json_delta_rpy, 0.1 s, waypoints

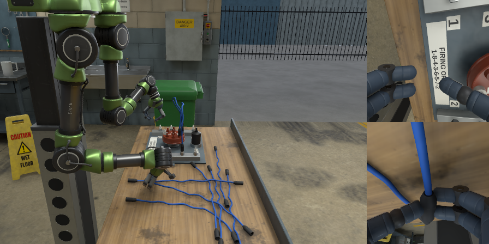R 258 -28 28, -43 20 -88, -30 -95 -8, 8, tips 0 -12 125, 12 13 132, -12 13 131. L 228 466 145, -19 -3 -98, 96 -21 -18, 26, tips 0 22 129, 12 -21 131, -12 -21 131. Base. Camera 404 -1102 750, 1 93 -36, 100 0 1

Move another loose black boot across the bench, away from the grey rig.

{"right": {"position": {"x": -12.1, "y": -22.0, "z": -22.0}, "rotation": {"roll": -3.6, "pitch": 1.9, "yaw": 2.9}, "grip": 0.00, "thumb": {"thumb_x": 0.0, "thumb_y": 16.2, "thumb_z": -9.3}, "index": {"index_x": 0.0, "index_y": -21.9, "index_z": -16.9}, "middle": {"middle_x": 0.0, "middle_y": -18.8, "middle_z": -12.1}}, "left": {"position": {"x": 0.5, "y": 0.6, "z": -0.5}, "rotation": {"roll": -0.2, "pitch": 0.1, "yaw": -0.4}, "grip": 0.21, "thumb": {"thumb_x": 0.0, "thumb_y": -0.3, "thumb_z": -0.3}, "index": {"index_x": 0.0, "index_y": 0.0, "index_z": -0.7}, "middle": {"middle_x": 0.0, "middle_y": 1.3, "middle_z": -0.1}}, "base": {"forward": -0.2, "left": 0.1, "turn_left": 0.0}}
